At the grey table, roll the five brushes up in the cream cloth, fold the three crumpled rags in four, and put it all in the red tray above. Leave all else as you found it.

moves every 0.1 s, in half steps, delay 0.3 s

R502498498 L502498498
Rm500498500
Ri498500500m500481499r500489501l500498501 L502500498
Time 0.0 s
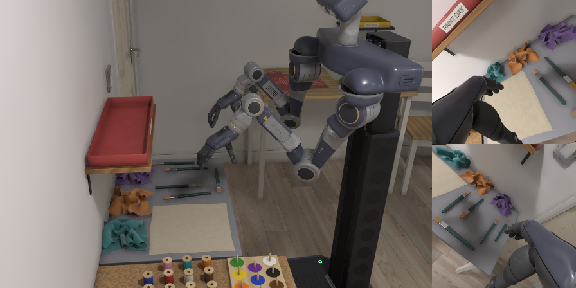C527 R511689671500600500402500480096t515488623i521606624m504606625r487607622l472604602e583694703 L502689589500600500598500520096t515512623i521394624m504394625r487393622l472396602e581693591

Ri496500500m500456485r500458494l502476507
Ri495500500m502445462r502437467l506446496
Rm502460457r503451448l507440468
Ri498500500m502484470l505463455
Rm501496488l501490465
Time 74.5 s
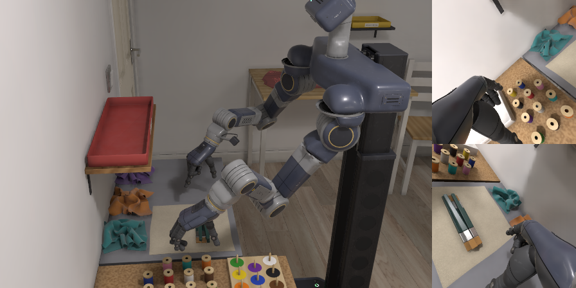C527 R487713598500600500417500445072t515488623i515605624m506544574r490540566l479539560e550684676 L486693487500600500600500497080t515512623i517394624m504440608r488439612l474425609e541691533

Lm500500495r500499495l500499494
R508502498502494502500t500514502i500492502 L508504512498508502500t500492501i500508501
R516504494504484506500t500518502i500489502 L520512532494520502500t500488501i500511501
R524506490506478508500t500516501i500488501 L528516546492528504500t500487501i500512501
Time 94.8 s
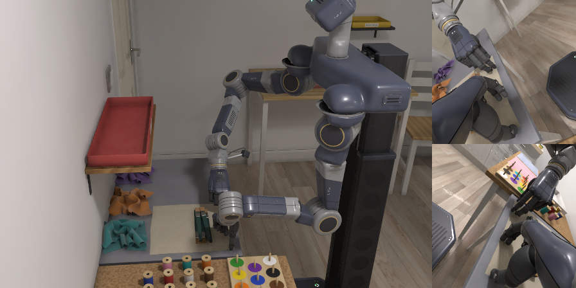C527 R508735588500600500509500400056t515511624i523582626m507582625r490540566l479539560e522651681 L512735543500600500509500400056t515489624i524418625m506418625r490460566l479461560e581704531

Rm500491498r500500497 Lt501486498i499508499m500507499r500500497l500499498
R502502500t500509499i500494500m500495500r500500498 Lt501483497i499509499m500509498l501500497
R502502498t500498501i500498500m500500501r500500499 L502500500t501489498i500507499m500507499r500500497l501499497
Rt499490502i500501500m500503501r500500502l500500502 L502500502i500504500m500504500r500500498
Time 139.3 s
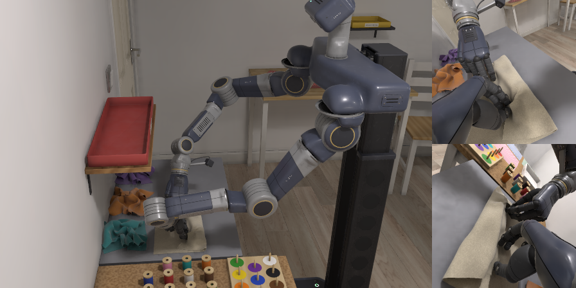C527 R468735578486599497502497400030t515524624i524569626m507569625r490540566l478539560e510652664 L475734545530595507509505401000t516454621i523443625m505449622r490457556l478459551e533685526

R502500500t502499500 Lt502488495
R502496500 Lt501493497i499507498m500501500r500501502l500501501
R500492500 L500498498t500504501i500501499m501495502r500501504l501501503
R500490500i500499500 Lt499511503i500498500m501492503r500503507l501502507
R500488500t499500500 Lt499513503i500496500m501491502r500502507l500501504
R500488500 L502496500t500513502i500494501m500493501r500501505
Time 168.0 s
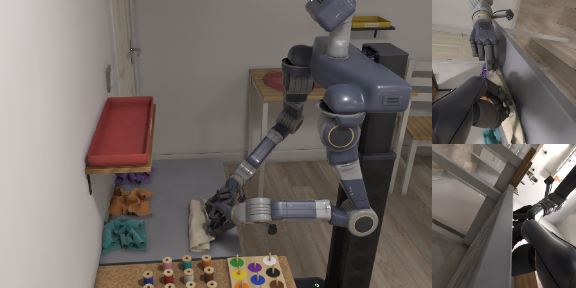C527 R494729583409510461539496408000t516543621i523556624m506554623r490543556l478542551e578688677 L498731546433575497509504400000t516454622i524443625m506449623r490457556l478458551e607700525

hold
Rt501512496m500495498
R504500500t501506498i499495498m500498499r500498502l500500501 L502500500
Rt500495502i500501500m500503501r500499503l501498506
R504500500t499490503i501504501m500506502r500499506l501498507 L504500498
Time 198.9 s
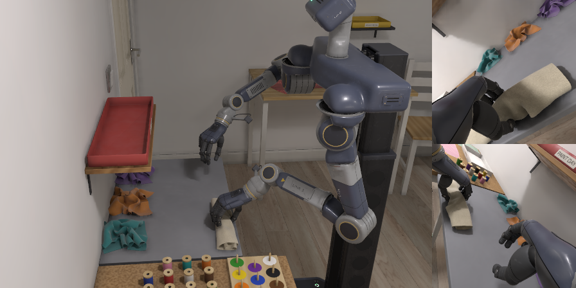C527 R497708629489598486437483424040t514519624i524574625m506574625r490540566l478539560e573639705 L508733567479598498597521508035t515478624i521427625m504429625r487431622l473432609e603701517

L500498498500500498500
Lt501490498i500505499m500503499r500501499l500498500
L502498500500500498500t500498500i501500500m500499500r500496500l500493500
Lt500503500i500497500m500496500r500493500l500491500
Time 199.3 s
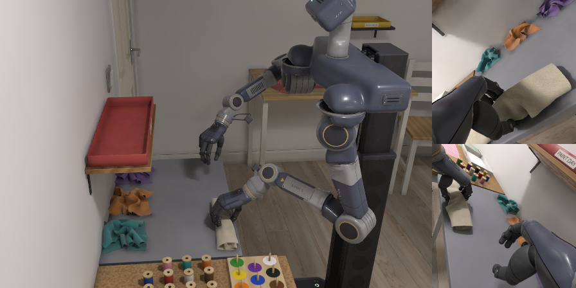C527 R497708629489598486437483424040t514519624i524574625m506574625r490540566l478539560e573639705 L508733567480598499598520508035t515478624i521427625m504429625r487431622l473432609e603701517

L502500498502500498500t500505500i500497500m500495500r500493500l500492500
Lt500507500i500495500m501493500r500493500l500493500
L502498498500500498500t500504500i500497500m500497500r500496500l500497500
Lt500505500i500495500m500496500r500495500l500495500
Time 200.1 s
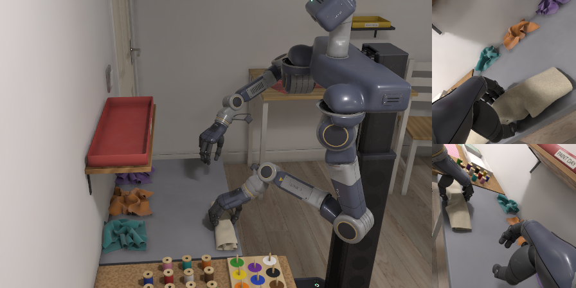C527 R497708629489598486437483424040t514519624i524574625m506574625r490540566l478539560e573639705 L508733567483599499598517508051t515486624i521420625m504420625r487420622l473417609e601701518

L502496500500498498500t500503500i500497500m500497500r500497500
L502488498502500496500t500504500i500496500m500496500r500496500l500497499
L502478498t500503500i500497500m500497500l500498499
L502474498500500496500
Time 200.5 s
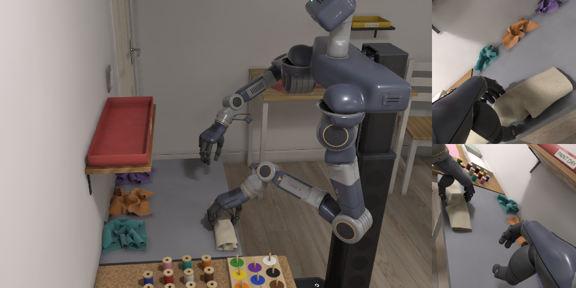C527 R497708629489598486437483424040t514519624i524574625m506574625r490540566l478539560e573639705 L508733567485599499598515509062t515492624i521415625m504414625r487414622l472412609e600701518

L502474500t500502500i500498500m500498500r500498499
L500474498500500496500i500499500l500499500
L502474498i500499500l500498500
L502474498500500496500t500501500i500499500
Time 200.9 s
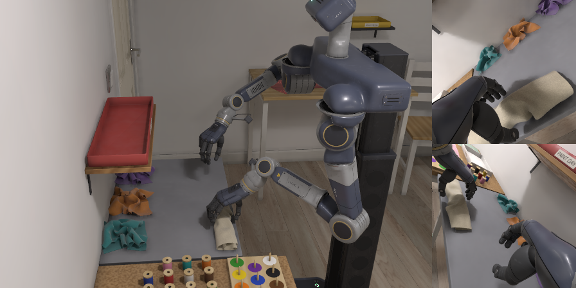C527 R497708629489598486437483424040t514519624i524574625m506574625r490540566l478539560e573639705 L508728567488599499599512509069t515495624i521411625m504411625r487411622l472410608e598702519

L502474496500502496500t500499500i500501500r500501500l500501500
L502474484502514500500t500499500i500501500m500501500
L502474472502526504500i500499500m501500500r500502500
L504472464500530504500t500494500i500502500m500502500l500498499
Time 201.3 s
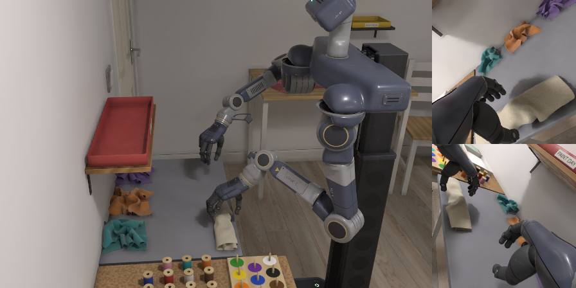C527 R497708629489598486437483424040t514519624i524574625m506574625r490540566l478539560e573639705 L508723566490600499599510508071t515496624i521410625m504410625r487410621l472409609e595703520

L504472464500530504500t500498500m500503500r500502500l500499500
L502472464502532506500t500496500m500502500
L502472464502532506500t500499500i500502500m500502500r500502500
L502472466500532504500t500496500l499500500
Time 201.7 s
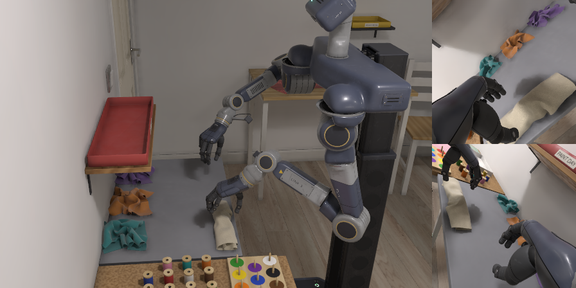C527 R497708629489598486437483424040t514519624i524574625m506574625r490540566l478539560e573639705 L508717561489599502599511490066t515493624i521411625m504411625r487412621l473413610e600702520

L502472466500532504500t500499500i500503500m500503500r500502500l500502500
L504474464502532506500t500496500m500501500
L504474468502530506500t500501500m500501500l500499499
L504484480500518502500l500499500
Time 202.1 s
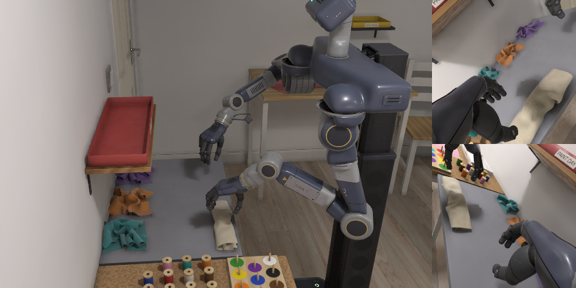C527 R497708629489598486437483424040t514519624i524574625m506574625r490540566l478539560e573639705 L508710553486599506592515464060t515490624i521414625m504414626r487414621l473413610e604701522

L502494492500506500500
Ll500501500
hold
hold
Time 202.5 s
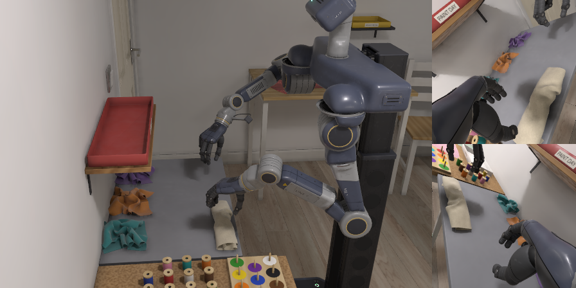C527 R497708629489598486437483424040t514519624i524574625m506574625r490540566l478539560e573639705 L508707548484598509585518451060t515490624i521416625m504415626r487415621l473412609e602701525

hold
L502500500
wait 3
Lt505498501i500496500
Lt530482499i501481497m500490501r500496501l500499500
Lt551458486i503461488m500467499r499482500l497493498
Lt548437468i505453478m500448488r497464494l492480491
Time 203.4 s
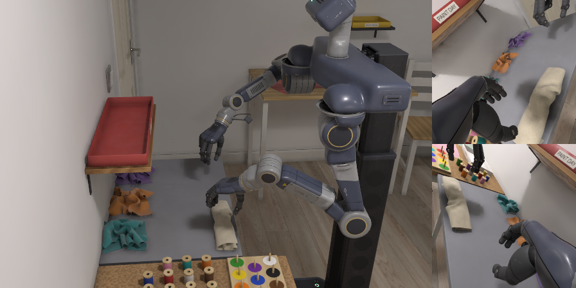C527 R497708629489598486437483424040t514519624i524574625m506574625r490540566l478539560e573639705 L508707548485598509585518451060t515490624i521416625m504415626r487415621l473413609e602701525

Lt518430456i504463477m500448478r496452480l490472483
Lt488444462i503482485m501467479r496461477l491475482
Lt486471479i501493492m501487489
Lt492492495i499501501m500498498l499496495
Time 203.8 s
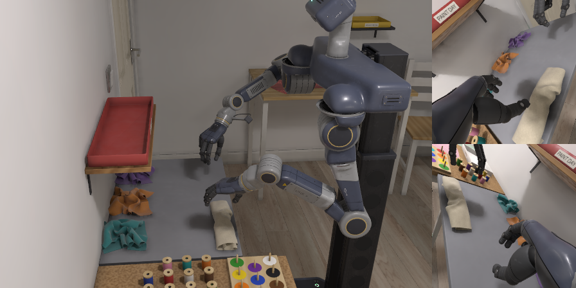C527 R497708629489598486437483424040t514519624i524574625m506574625r490540566l478539560e573639705 L508707548485598509585518451054t573439604i525370610m504371620r485386619l467399604e602701525

Lt500508506i493522518m499518513r500507506l500499498
Lt494522513i490555529m499571519r502545522l502520512
Lt482534512i493580522m501599486r506589505l510561510
Lt469541501i498565507m503579457r507588465l515577482
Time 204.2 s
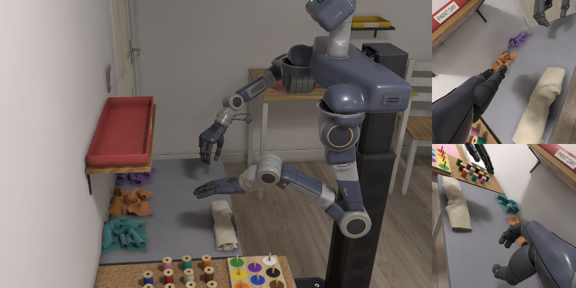C527 R497708629489598486437483424040t514519624i524574625m506574625r490540566l478539560e573639705 L508707548485598509585518451030t561399575i526358599m505349605r482356599l461380589e602701525

Lt471535493m502534457r505553450l512554458
Lt480523493i500510498l508519463
Lt491510497i500503499m500502493l503501484
Lt495503497m500500495r500500494l501500496
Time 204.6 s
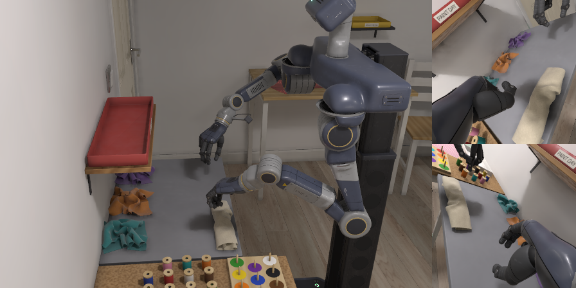C527 R497708629489598486437483424040t514519624i524574625m506574625r490540566l478539560e573639705 L508707548485598509585518451000t542432588i517436628m505450598r488446604l469443597e602701525

Rt505502501i500504500m500501500 Lt499501499i500503499
Rt528515499i501520500m500512502r500499504l501500501 Lt499501498
Rt548536486i502541493m500532502r498509534l500501516
Rt547555469i502556477m499563487r493550554l492522540 Lt499500498
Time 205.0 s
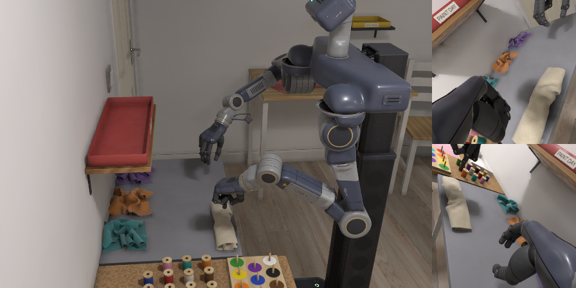C527 R497708629489598486437483424040t514519624i524574625m506574625r490540566l478539560e573639705 L508707548485598509585518451000t523455583i517451625m506457576r490460569l477461560e602701525

Rt520563457i501545474m498561477r493594532l483565535 Lt499500499
Rt494551462i500523483m498536482r494593495l479578508
Rt483529479i501510490m499513490r499555477
Rt490508495i499500500m500502498
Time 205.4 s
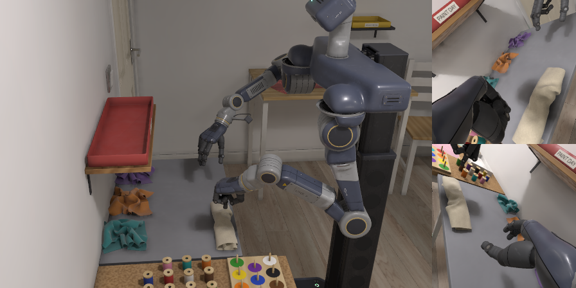C527 R497708629489598486437483424047t570563604i526626612m506625622r486567616l476549592e573639705 L508707548485598509585518451000t522456581i517453624m506456574r490460567l478461560e602701525

Rt497494505i494479517m499480512r500496503l499503497
Rt495480512i490444529m499433516r502454521l502483510
Rt485467512i493421522m501404483r505411503l512441511
Rt473458503i497434507m502424457r507413464l519425480
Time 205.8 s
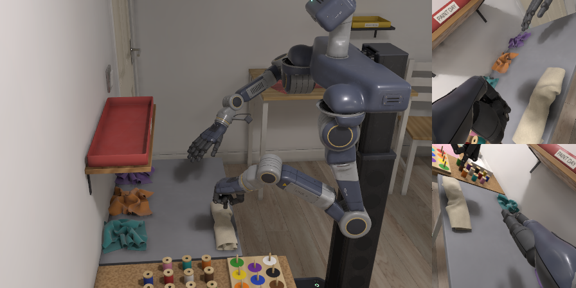C527 R497708629489598486437483424027t558602575i526641599m505648607r482644599l458618590e573639705 L508707548485598509585518451000t522456580i517453624m506456574r490460567l478461560e602701525

Rt471462494i500460497m503466458r506449447l515444460
Rt480476496i501485497l510481466
Rt492490496l503498487
Rt497497499i500498499m500500495r500499497l501500495
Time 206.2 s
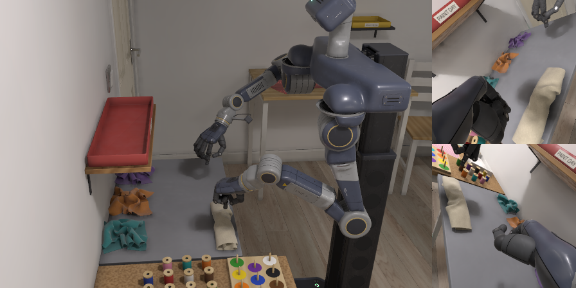C527 R497708629489598486437483424000t537563587i516558627m505546588r489545589l472545587e573639705 L508707548485598509585518451000t522456580i517453624m506456574r490460567l478461560e602701525

R490502486500502502500t498498499i500497499l500500496 L488504494500500502500
R472506462498504502500t498498499 L466510488502498504500
R458510442496504502500 L448512484502494504500
R452512438496504504500t499500498 L444512482502494506500
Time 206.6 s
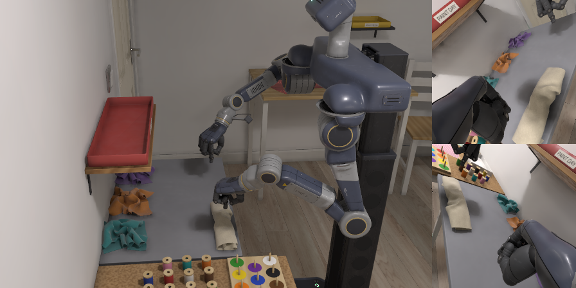C527 R497708629489598486437483424000t524546582i517550625m506544578r490540567l478538563e573639705 L508707548485598509585518451000t522456580i517453624m506456574r490460567l478461560e602701525

R454510438496506504500 L444512482502494506500
R456508440496506504500 L446512482502494506500
R456510440498506506500 L448512482502494506500
R456510440498506506500 L448514482504494506500
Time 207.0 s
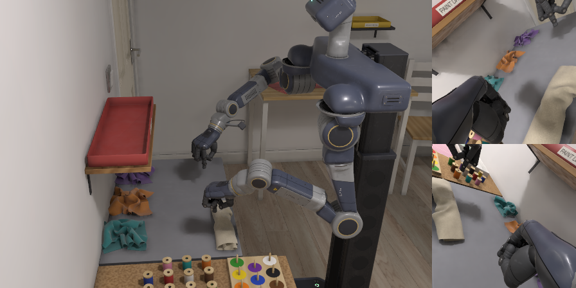C527 R488711619487598485436480426000t522544581i517547624m506544575r490540566l478538560e559644703 L498709546481598509586521454000t522456580i517453624m506456574r490460567l478461560e595703526

R454510440496506504500 L446514482504494506500
R454510440496506504500 L444512482502494506500
R456510438496504506500 L444512482502494506500
R456510438496504506500 L446512484502496506500
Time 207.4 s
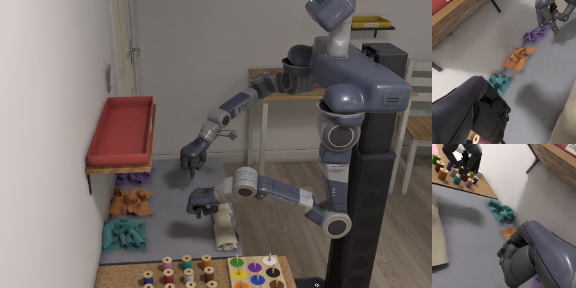C527 R476713604483597483433476430000t521544580i517547624m506544575r490540566l478538560e546662693 L484713542477597511587526459000t522456580i517453624m506456574r490460567l478461560e585704527

R456510440496506504500 L448512484502496506500
R454510440496506504500 L446512482502494506500
R454510440496506506500e460524442 L446512484502494506500
R454510440496506506500 L450512486502494506500
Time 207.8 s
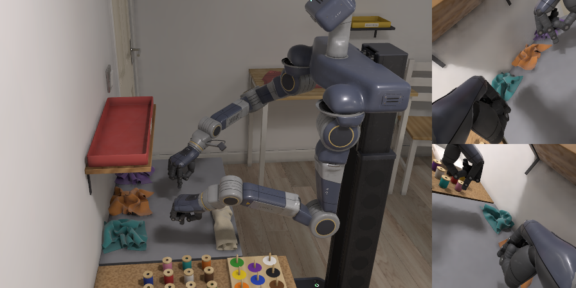C527 R467715592480596481431472433000t521544580i517547624m506544575r490540566l478538560e539669684 L473716538474596512588529462000t522456580i517453624m506456574r490460567l478461560e579704528

R456510444496504506500 L456514488
R458512450498504504500 L460514490500496504500
R460512460498504504500 L464514492
R464514470498502504500 L470516494
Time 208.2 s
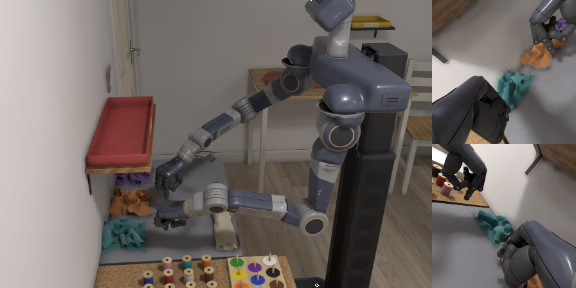C527 R456718579477595479429469437000t521544580i517547624m506544575r490540566l478538560e530675671 L460719535469594512588533466000t522456580i517453624m506456574r490460567l478461560e571703528

R468516482 L474516496e476494506
R470518490 L476516496502500502500e476494508
R470520494 L476516498e478494504
R472520494 L476516498
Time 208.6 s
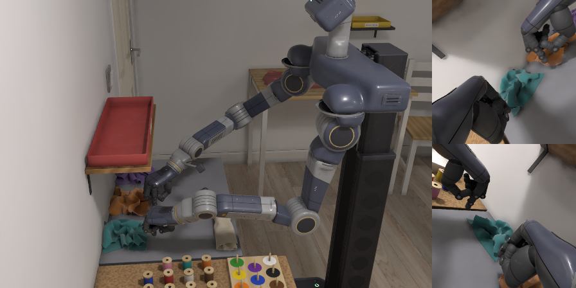C527 R447722569475594478428467439000t521544580i517547624m506544575r490540566l478538560e524676661 L452722533468594511588534468000t522456580i517453624m506456574r490460567l478461560e564701528

R480514496 L484512498
R492506498 L494506500
hold
hold
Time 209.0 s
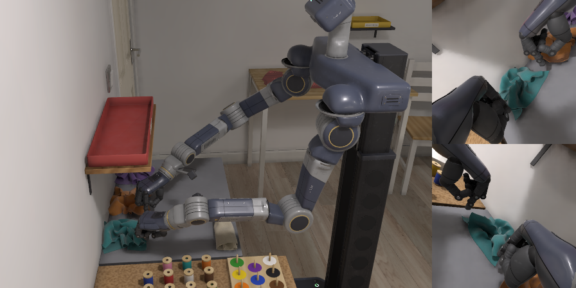C527 R440727567475594478428466439000t521544580i517547624m506544575r490540566l478538560e519673655 L445727532468594512588535468000t522456580i517453624m506456574r490460567l478461560e559700529

hold
hold
R500506502 L504508500
R500516506 L506516500
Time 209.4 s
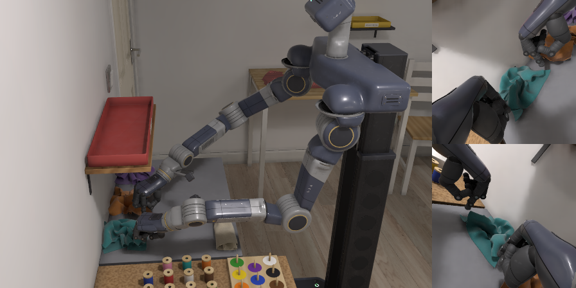C527 R439727567474594478428466439000t521544580i517547624m506544575r490540566l478538560e519673655 L445727532467594512588535468000t522456580i517453624m506456574r490460567l478461560e559700529

R500518508 L506520500
R500518508 L506518500
R498514504 L502516500
R498512500 L496512500
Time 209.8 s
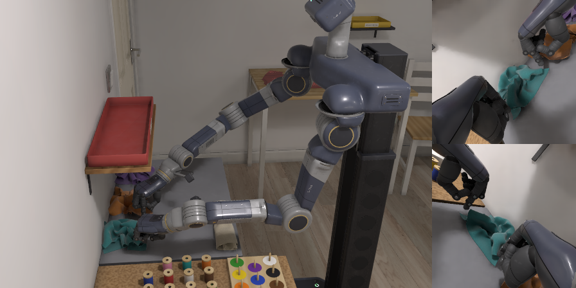C527 R439730568474594478428466439000t521544580i517547624m506544575r490540566l478538560e519674655 L445730533467594512588535468000t522456580i517453624m506456574r490460567l478461560e560700529

R496510498 L492510500
R496510498 L492510500
R498508500 L496508500
R502506498 L500506500
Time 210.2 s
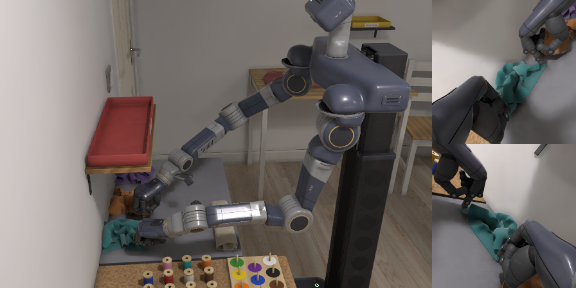C527 R438733569474594478428466439000t521544580i517547624m506544575r490540566l478538560e518673654 L445733532467594512588535468000t522456580i517453624m506456574r490460567l478461560e560700529

R502504500 L500504500
R502504500 L500504500
hold
hold
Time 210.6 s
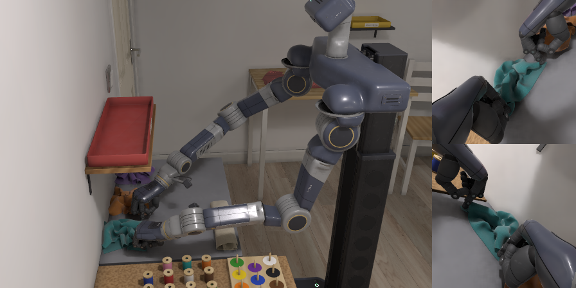C527 R437735568474594478429466439000t521544580i517547624m506544575r490540566l478538560e517673653 L444735532467594512588535468000t522456580i517453624m506456574r490460567l478461560e558700528

Li500498501
Ri500502501
Li500498501
R510500502 L508502500i499498501
R518500502 L514502500
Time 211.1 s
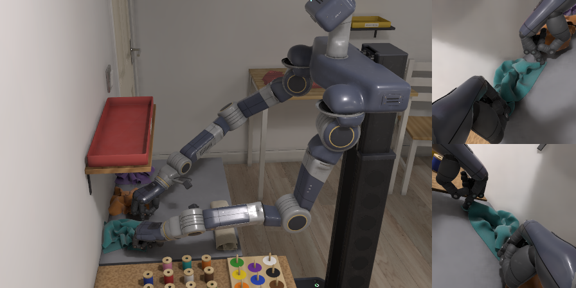C527 R437736568474594478428466439000t521544580i517547624m506544575r490540566l478538560e517673652 L443736532467594512588535468000t522456580i518453624m506456574r490460567l478461560e558700528

R522500504 L518500500
R522500504 L520500500
R520500504 L518500500
R522500502i500498499 L518500500i500502499
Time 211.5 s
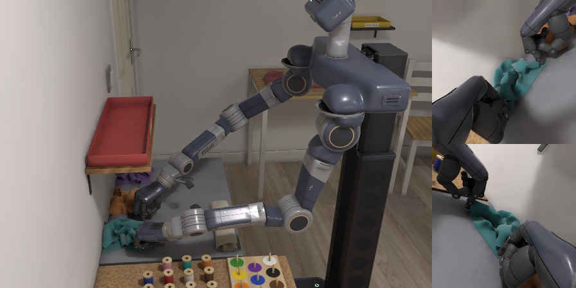C527 R439736569474594478428466439000t521544580i517550625m506544575r490540566l478538560e519675653 L445736532467594512588535468000t522456580i517450625m506456574r490460567l478461560e560700528

R522500504 L518502498
R524502506 L520500498i500503499
R526500508i500497499 L524500498
R528500508e520512514 L526500498
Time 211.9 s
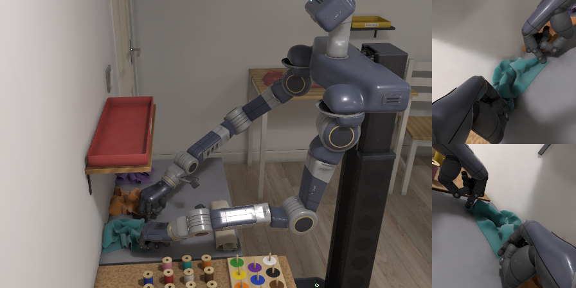C527 R443736570474594478428466439000t521544580i517549625m506544575r490540566l478538560e523679656 L449736532467594512588535468000t522456580i517450625m506456574r490460567l478461560e563701528

R530500510e522512516 L528502498i500503499
R532500512e526514514 L530502498
R532500512i500499500e528514514 L530502498
R532500512e528512512 L530502496
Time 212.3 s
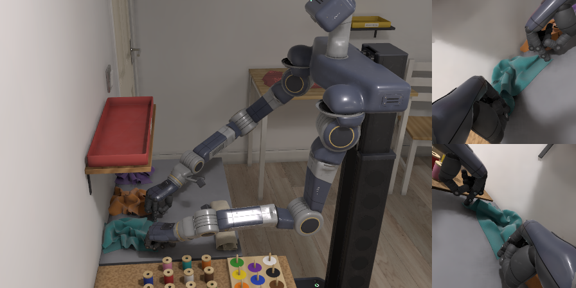C527 R450736572474594478428466439000t521544580i517547624m506544575r490540566l478538560e530683659 L454736532467594512588535468000t522456580i517452625m506456574r490460567l478461560e569703528

R532500512i499500500e528512512 L530502496
R530500510e528512512 L530502496
R520500506e516506508 L522502498
R510500502500500500500e504500504
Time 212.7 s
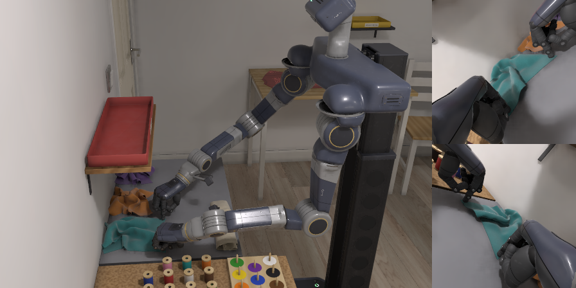C527 R456736574474594478428466439000t521544580i517547624m506544575r490540566l478538560e535686662 L460736531467594512588535468000t522456580i517452624m506456574r490460567l478461560e574703528

hold
Ri499500500 Li500501499
R500500500
hold
